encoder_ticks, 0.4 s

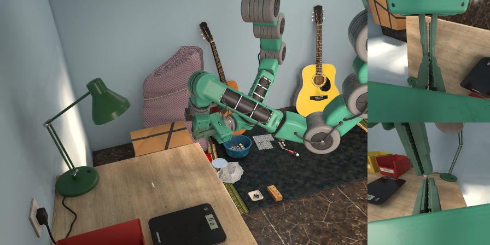R joints -36 -50 6 117 56 44 84, 357 -143 1055, 100 3 1, 2 -93 38, 3. L joints -39 -1 24 95 150 129 165, 350 -136 1071, 2 -37 -93, 24 90 -36, 5. Torso joints 460. Base. Camera 757 773 1721, -32 -79 -52, -90 43 -9
1634,1483,2120,3380,2681,2553,3006,3,1602,2041,2325,3128,3755,3519,3927,5,460,0,0,2048

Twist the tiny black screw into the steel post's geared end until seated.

1634,1483,2120,3380,2680,2552,3007,0,1600,2033,2342,3117,3753,3516,3670,0,460,0,0,2048
